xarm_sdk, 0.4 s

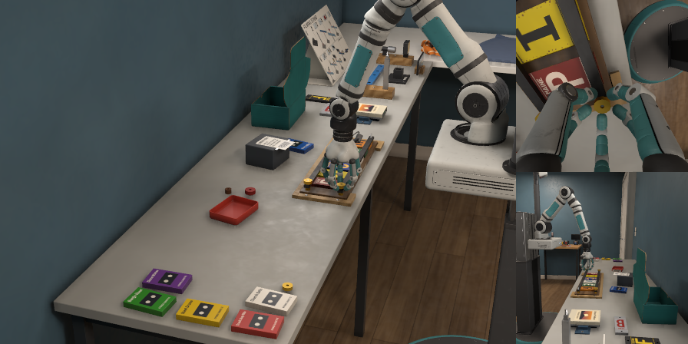R 452 -77 56, 0 0 -100, -32 95 0, 34, tips 0 -25 147, 24 -7 146, 15 20 146, -15 20 147, -24 -8 146. Base. Camera -37 2014 1078, 31 -85 -42, -94 -34 -1
arm.set_servo_cartesian([451.7, -77.5, 56.2, -179.7, 0.0, -161.1])
arm.set_gripper_position(184)
arm.move_thumb(0.0, -24.9, 146.8)
arm.move_index(23.9, -7.3, 146.1)
arm.move_middle(15.0, 20.4, 146.2)
arm.move_ring(-14.9, 20.3, 146.5)
arm.move_little(-24.0, -7.8, 146.2)
base.move(0.0, 0.0, 0.0)

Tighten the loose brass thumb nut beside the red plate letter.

arm.set_servo_cartesian([451.8, -77.4, 55.9, -179.8, -0.1, -119.9])
arm.set_gripper_position(157)
arm.move_thumb(0.0, -20.4, 146.8)
arm.move_index(21.4, -6.8, 146.1)
arm.move_middle(13.0, 18.4, 146.2)
arm.move_ring(-12.9, 17.3, 146.5)
arm.move_little(-21.5, -7.3, 146.2)
